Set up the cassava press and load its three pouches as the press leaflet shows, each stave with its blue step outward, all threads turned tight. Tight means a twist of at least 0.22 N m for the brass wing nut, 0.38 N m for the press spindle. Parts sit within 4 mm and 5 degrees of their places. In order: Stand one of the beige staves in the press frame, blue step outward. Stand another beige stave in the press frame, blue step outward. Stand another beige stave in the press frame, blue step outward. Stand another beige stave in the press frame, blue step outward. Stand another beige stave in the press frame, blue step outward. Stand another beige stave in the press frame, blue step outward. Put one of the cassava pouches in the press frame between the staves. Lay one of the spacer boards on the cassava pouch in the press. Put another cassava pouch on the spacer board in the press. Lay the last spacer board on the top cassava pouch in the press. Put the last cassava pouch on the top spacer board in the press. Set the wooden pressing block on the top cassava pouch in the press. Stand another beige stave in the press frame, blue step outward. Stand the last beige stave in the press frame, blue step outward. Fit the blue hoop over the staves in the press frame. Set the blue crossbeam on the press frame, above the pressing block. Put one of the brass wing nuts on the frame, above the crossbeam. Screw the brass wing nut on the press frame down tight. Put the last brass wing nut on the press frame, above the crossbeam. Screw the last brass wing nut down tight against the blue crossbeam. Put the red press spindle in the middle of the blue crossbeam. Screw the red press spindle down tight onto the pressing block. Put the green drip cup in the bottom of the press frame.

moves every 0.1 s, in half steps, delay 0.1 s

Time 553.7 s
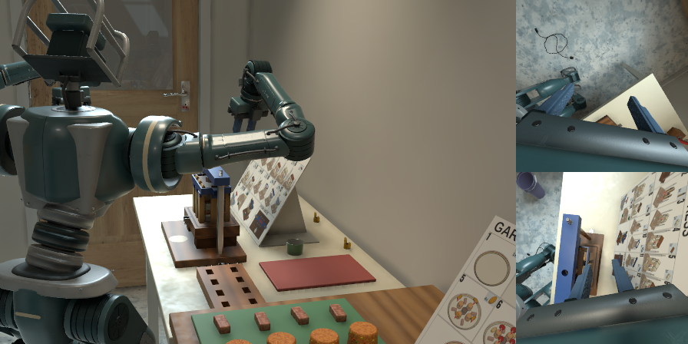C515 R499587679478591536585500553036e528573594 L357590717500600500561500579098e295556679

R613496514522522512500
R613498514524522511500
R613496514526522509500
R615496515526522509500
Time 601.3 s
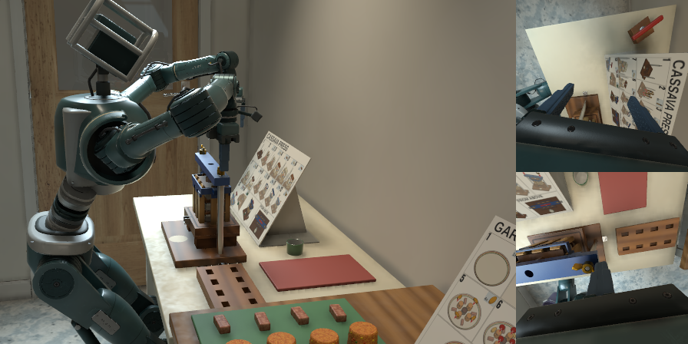C515 R482597625500600500532500405000e471548551 L478590745500600500600500490098e413555779

hold
R496500501500498500500
R481500503500486500500e494492499
R464500507500472500500
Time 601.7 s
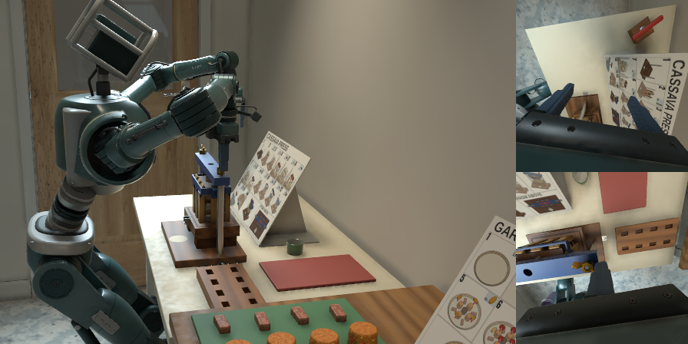C515 R481597626500600500536500407000e471548552 L478590745500600500600500490098e413555779

R458500516500464500500
R466502528500462500500
R482502541501462502500
R498500547501464502500
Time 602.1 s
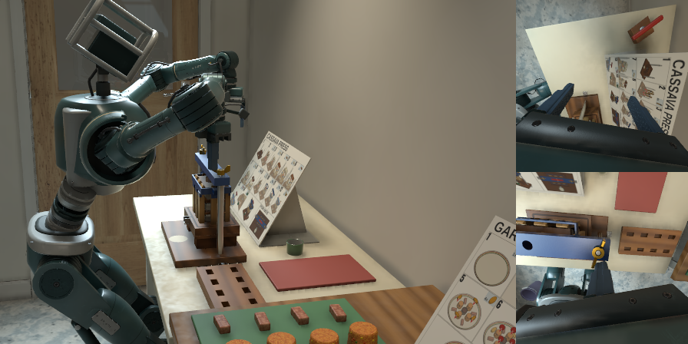C515 R474597629500600500557499418000e472546554 L478590745500600500600500490098e413555779

R516500542500464500500
R530502535500464500500
R540500521500464500500e516504521
R547500505500464500500e508508504
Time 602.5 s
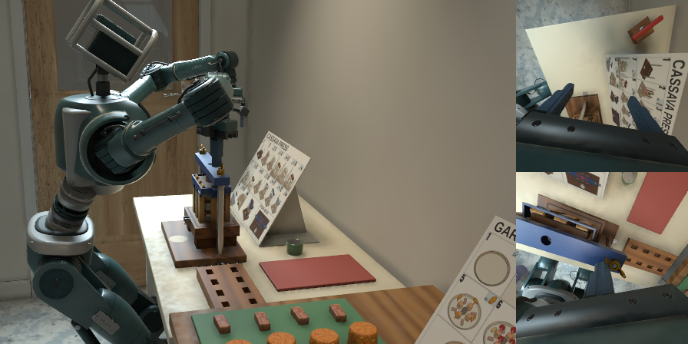C515 R478597638500600500576500435000e477544562 L478590745500600500600500490098e413555779

R543500486500462500500
R538500470502464499500
R523500458502464499500
R506500455499464498500
